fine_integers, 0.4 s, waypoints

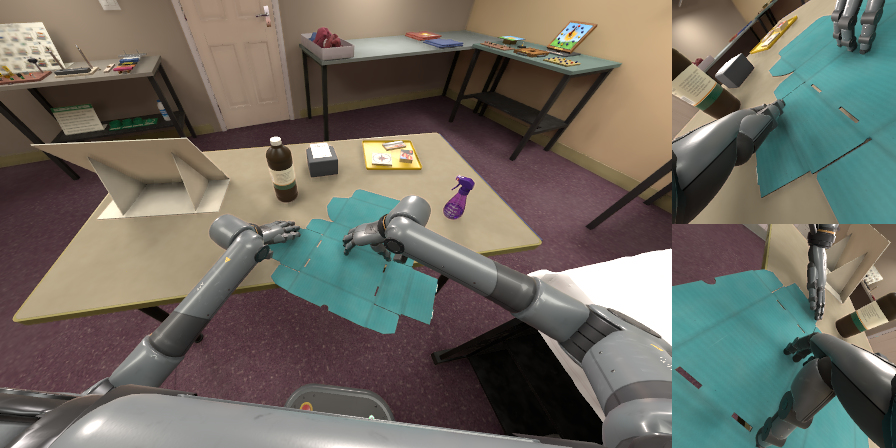R 513 -50 743, 11 -15 -98, 25 96 -12, 96, tips 17 -16 120, 29 110 121, 6 111 122, -18 110 119. L 515 228 711, -3 -1 -100, -95 31 2, 30, tips 59 -103 74, 33 -143 96, 6 -155 98, -22 -145 96. Base. Head 6 49. Camera 127 7 1308, 66 6 -75, 10 -100 0
51252,-4957,74348,3693,29854,-2121,9600,1681,-1568,12027,2949,10983,12105,560,11080,12247,-1830,10997,11892,51500,22779,71140,18269,-25152,-98,2989,5858,-10284,7438,3337,-14320,9623,560,-15527,9813,-2192,-14463,9641,0,0,0,972,8499

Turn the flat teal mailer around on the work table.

51326,-5145,74054,3769,29872,-2370,9600,1690,-1578,12025,2937,10970,12178,560,10735,12449,-1869,10979,11897,44334,24955,70749,18453,-24874,-316,2714,5920,-10223,7459,3331,-14342,9600,560,-14849,10608,-2217,-14371,9781,0,0,3,949,8494
